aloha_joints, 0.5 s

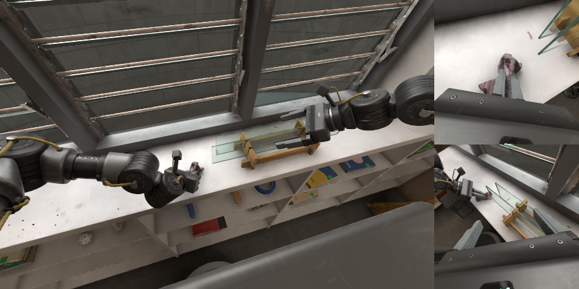R joints 98 88 -104 132 -34 6 -100, 437 -317 209, 45 65 -62, 82 -57 0, 110. L joints 75 13 -111 114 -38 -60 -50, 478 -24 20, 57 -40 -72, -58 -82 -1, 8. Torso joints 924. Base. Camera 123 -21 614, 61 -17 -78, -27 -96 0
[1.314, 0.225, -1.945, 1.992, -0.666, -1.044, -0.865, 0.07, 1.709, 1.529, -1.819, 2.309, -0.594, 0.103, -1.745, 1.00, 0.924, 0.000, 0.000, 0.000]

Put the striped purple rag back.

[1.308, 0.212, -1.955, 2.134, -0.776, -1.048, -0.816, 0.05, 1.710, 1.529, -1.819, 2.309, -0.594, 0.102, -1.744, 1.00, 0.924, 0.000, 0.000, 0.000]
